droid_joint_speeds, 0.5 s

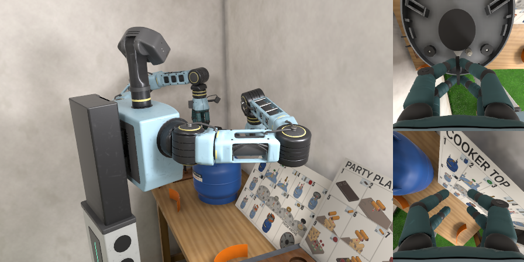R joints 86 46 -76 118 -99 90 -45, 461 -118 992, 25 11 -96, 42 -91 0, 32, tips 19 -24 131, 19 24 131, -19 24 131, -19 -24 131. L joints 110 50 -90 119 108 -97 143, 390 156 1039, 0 1 -100, -30 -95 -1, 0, tips 19 7 131, 19 -10 131, -19 -8 130, -19 8 130. Torso joints 661. Base. Camera -391 -957 1466, 53 79 -31, 82 -57 -5

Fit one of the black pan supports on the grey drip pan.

[0.00, 0.00, 0.00, 0.00, 0.00, 0.00, 0.00, 0.72, 0.000, 0.000, 0.000, 0.000, 0.000, 0.000, 0.000, 0.000, 0.000, 0.000, 0.000, 0.000, 0.00, 0.00, 0.00, -0.01, 0.00, 0.00, -0.01, 0.94, 0.000, 0.038, 0.013, 0.000, -0.057, 0.026, 0.000, -0.052, 0.024, 0.000, 0.051, 0.024, 0.000, 0.000, 0.000, 0.000]
